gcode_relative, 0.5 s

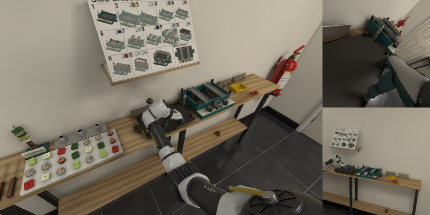R 547 -366 43, 0 0 -100, 25 -97 0, 96, tips 18 -9 124, 21 103 125, 4 104 125, -12 105 122, -28 102 104. Base. Head -28 40. Camera 75 -44 662, 67 -36 -65, -47 -88 1

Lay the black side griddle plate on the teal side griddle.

G91 G1 X-43.6 Y0.2 Z0.2 A0.4 B0.1 C-0.5 S96.0
M100 (thumb) -1.7 -0.7 -0.7
